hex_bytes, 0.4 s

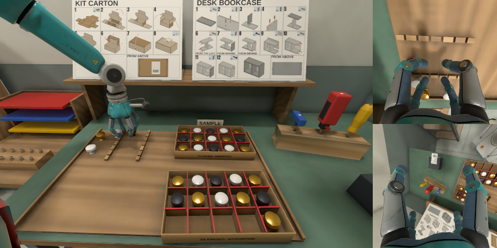R 287 -163 220, 42 91 -1, -72 34 60, 126, tips 0 -73 123, 72 0 123, 0 72 123, -72 0 123. L -223 331 476, 1 100 0, 71 -1 -70, 41, tips 0 28 123, 27 0 123, 0 -27 123, -27 0 123. Base. Head 37 32. Camera 406, 0 53 85, 100 0 0

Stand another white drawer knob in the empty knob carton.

80080080080080080000080080080080080080080080080080080080076247C823800800800A9C800800800800800800800800800800800800800800800800800
